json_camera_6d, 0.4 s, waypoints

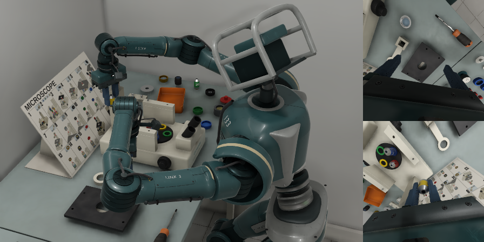R -238 -70 1744, 0 83 56, -74 38 -56, 23. L -154 134 1544, 1 83 56, 6 56 -82, 110. Base. Camera 1161, -1 -82 -56
{"right": {"position": [-0.238, -0.070, 1.744], "rotation": [0.672, 0.416, -0.613, -0.741, 0.378, -0.555], "gripper": 0.023}, "left": {"position": [-0.154, 0.134, 1.544], "rotation": [0.998, -0.036, 0.043, 0.056, 0.564, -0.824], "gripper": 0.110}, "base": [0.000, 0.000, 0.000]}

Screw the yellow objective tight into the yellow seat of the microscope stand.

{"right": {"position": [-0.154, -0.058, 1.800], "rotation": [0.979, 0.109, -0.171, -0.203, 0.553, -0.808], "gripper": 0.000}, "left": {"position": [-0.154, 0.134, 1.544], "rotation": [0.998, -0.036, 0.043, 0.056, 0.563, -0.824], "gripper": 0.110}, "base": [0.000, 0.000, 0.000]}
